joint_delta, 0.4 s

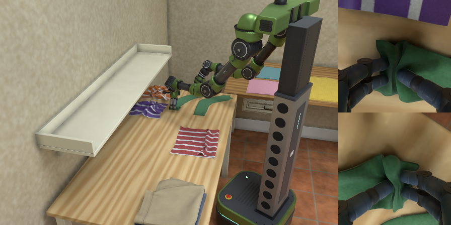R joints 0 23 66 35 -69 115, 638 -161 13, -1 -1 -100, -53 -85 2, 10, tips 0 -11 139, 12 15 142, -12 15 142. L joints -5 29 55 36 -68 110, 662 115 14, -1 2 -100, 42 -91 -2, 9, tips 0 11 139, 12 -15 143, -12 -15 143. Torso joints 678. Base. Camera -659 1669 1182, 57 -64 -51, -76 -65 -2

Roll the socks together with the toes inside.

R496508483500509499512t500491505i500505504m500505503 L496509481501509498523t500514506i500491504m500491504 B500500500
